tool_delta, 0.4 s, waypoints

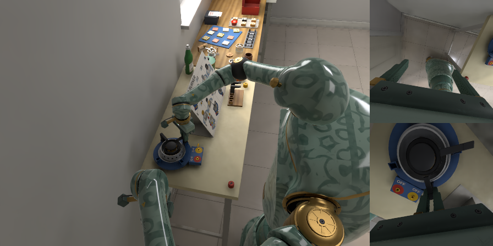R -74 1020 844, 0 100 0, -58 -1 81, 10. L -129 814 355, 0 100 0, 25 0 97, 110. Base. Camera 1102, -5 74 67, 100 7 0

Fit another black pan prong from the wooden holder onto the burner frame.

R500499503501500500512 L500500500500500500500 B500499500
